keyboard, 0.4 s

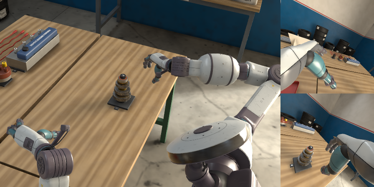R 133 1039 1468, -22 92 34, -38 -40 84, 70, tips 22 13 153, 34 103 155, 9 104 155. L -285 898 892, 3 53 85, 98 15 -13, 119, tips 21 14 152, 30 -130 154, 6 -130 154. Camera 1293, 5 62 78, 100 -7 0

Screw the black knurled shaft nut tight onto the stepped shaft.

esc
